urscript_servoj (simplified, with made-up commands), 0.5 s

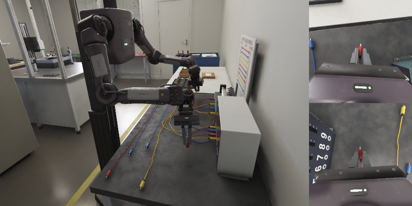R joints 17 23 -25 83 -43 -93 139, 504 -291 74, 12 -49 -86, -97 -24 0, 12. L joints 17 39 -19 77 -57 -76 145, 499 441 73, 11 49 -86, 98 -22 0, 12. Torso joints 910. Base. Camera 574 -964 551, -28 88 -39, 96 28 -5
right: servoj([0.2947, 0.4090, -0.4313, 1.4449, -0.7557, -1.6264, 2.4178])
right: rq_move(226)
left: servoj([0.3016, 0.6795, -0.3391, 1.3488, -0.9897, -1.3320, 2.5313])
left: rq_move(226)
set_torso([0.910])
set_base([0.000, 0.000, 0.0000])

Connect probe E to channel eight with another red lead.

right: servoj([0.3521, 0.5681, -0.5778, 1.5073, -0.8547, -1.3979, 2.3120])
right: rq_move(255)
left: servoj([0.3573, 0.7096, -0.5723, 1.4940, -0.9238, -1.2529, 2.3788])
left: rq_move(254)
set_base([0.000, 0.000, -0.0001])
